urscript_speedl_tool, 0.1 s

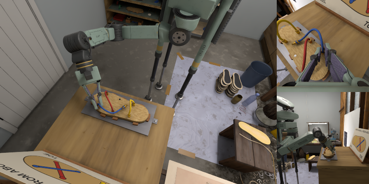R -141 531 301, 28 74 -61, -91 0 -42, 11. Camera 1438, 4 82 56, 100 -5 0

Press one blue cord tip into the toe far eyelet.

speedl(in_tool([-0.005, -0.001, 0.012, 0.00, -0.32, -0.01]), a=5)
rq_move(255)
